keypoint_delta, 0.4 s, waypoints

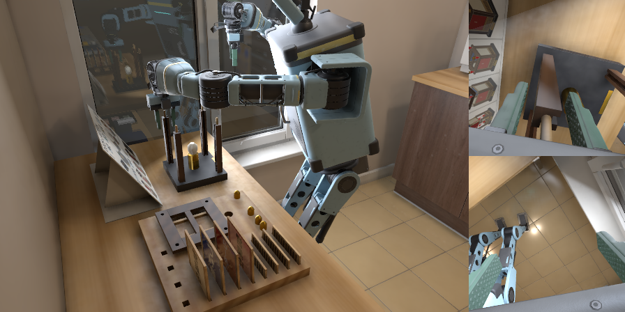R -9 411 1617, 0 100 0, -9 0 100, 110. L -267 557 1239, 0 100 0, 90 0 43, 44. Base. Camera 757, -1 49 87, 100 1 0

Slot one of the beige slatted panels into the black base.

R500500500 L514410493501501501501501501 B500500500
